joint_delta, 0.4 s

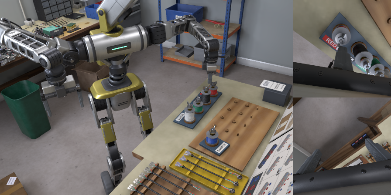R joints -13 127 21 118 -56 77 -145, 352 -305 291, 0 0 -100, 0 100 0, 110. L joints 102 122 -112 130 -102 85 70, 203 456 104, 1 0 -100, 87 -49 1, 0. Torso joints 422. Base. Camera 1229 -304 868, -77 29 -56, 39 92 -7

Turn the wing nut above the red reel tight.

R499501500500500499501500 L521526505434506517588500 B500500500
